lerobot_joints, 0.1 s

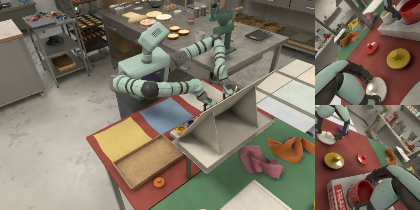R joints 121 23 -94 91 -128 64 -123, 512 148 895, 0 0 -100, 85 53 0, 43, tips 13 11 105, 20 66 106, 5 66 106. L joints 58 103 -54 129 77 -56 70, 483 336 867, 0 0 -100, -100 8 0, 34, tips 13 -16 105, 20 -62 105, 6 -63 105. Torso joints 153. Base. Camera 1230 -691 1828, -66 43 -62, 59 80 -7
{"right_j1.pos": 120.9, "right_j2.pos": 23.0, "right_j3.pos": -94.2, "right_j4.pos": 90.9, "right_j5.pos": -127.9, "right_j6.pos": 63.8, "right_j7.pos": -122.7, "right_grip.pos": 54, "right_thumb_x.pos": 12.7, "right_thumb_y.pos": 10.6, "right_thumb_z.pos": 104.6, "right_index_x.pos": 19.9, "right_index_y.pos": 66.3, "right_index_z.pos": 105.5, "right_middle_x.pos": 5.4, "right_middle_y.pos": 66.5, "right_middle_z.pos": 105.5, "left_j1.pos": 58.5, "left_j2.pos": 102.9, "left_j3.pos": -53.5, "left_j4.pos": 128.8, "left_j5.pos": 77.5, "left_j6.pos": -55.7, "left_j7.pos": 70.4, "left_grip.pos": 42, "left_thumb_x.pos": 12.8, "left_thumb_y.pos": -16.1, "left_thumb_z.pos": 104.6, "left_index_x.pos": 19.9, "left_index_y.pos": -62.5, "left_index_z.pos": 105.4, "left_middle_x.pos": 5.7, "left_middle_y.pos": -62.9, "left_middle_z.pos": 104.9, "t1.pos": 152.9, "forward.pos": 0.0, "left.pos": 0.0, "turn_left.pos": 0.0}

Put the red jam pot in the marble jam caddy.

{"right_j1.pos": 120.7, "right_j2.pos": 22.8, "right_j3.pos": -94.4, "right_j4.pos": 90.7, "right_j5.pos": -128.2, "right_j6.pos": 63.7, "right_j7.pos": -122.5, "right_grip.pos": 35, "right_thumb_x.pos": 14.1, "right_thumb_y.pos": 29.7, "right_thumb_z.pos": 101.6, "right_index_x.pos": 18.8, "right_index_y.pos": 56.9, "right_index_z.pos": 104.4, "right_middle_x.pos": 5.4, "right_middle_y.pos": 57.0, "right_middle_z.pos": 103.5, "left_j1.pos": 58.4, "left_j2.pos": 102.8, "left_j3.pos": -53.5, "left_j4.pos": 128.8, "left_j5.pos": 77.5, "left_j6.pos": -55.7, "left_j7.pos": 70.4, "left_grip.pos": 42, "left_thumb_x.pos": 12.9, "left_thumb_y.pos": -15.7, "left_thumb_z.pos": 104.7, "left_index_x.pos": 19.9, "left_index_y.pos": -62.4, "left_index_z.pos": 105.4, "left_middle_x.pos": 5.6, "left_middle_y.pos": -63.3, "left_middle_z.pos": 104.9, "t1.pos": 153.0, "forward.pos": 0.1, "left.pos": 0.0, "turn_left.pos": 0.0}
